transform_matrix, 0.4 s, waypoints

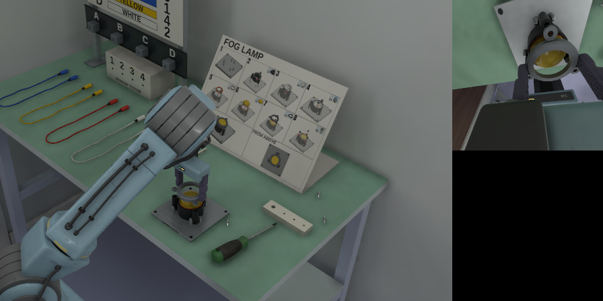R 525 73 887, 0 0 -100, 0 -100 0, 66. Base. Camera -241 -696 1807, 62 51 -60, 66 -75 5
matrix: 1.000 0.002 -0.002 0.525 0.002 -1.000 0.000 0.073 -0.002 0.000 -1.000 0.887; gripper: 0.066
base: 0.000 0.000 0.000

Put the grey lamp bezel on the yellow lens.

matrix: 1.000 0.001 -0.002 0.525 0.001 -1.000 0.000 0.073 -0.002 0.000 -1.000 0.880; gripper: 0.059
